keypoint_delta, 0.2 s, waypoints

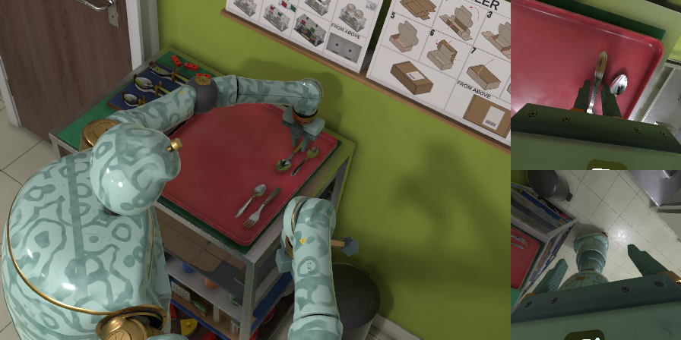R 152 1074 646, 0 100 0, 26 0 -97, 110. L 220 1329 1264, 3 100 7, 83 1 -56, 21. Base. Camera 2225, 5 75 66, 100 -7 0

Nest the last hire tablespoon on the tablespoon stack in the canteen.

R500500500 L500506500501499500501499500
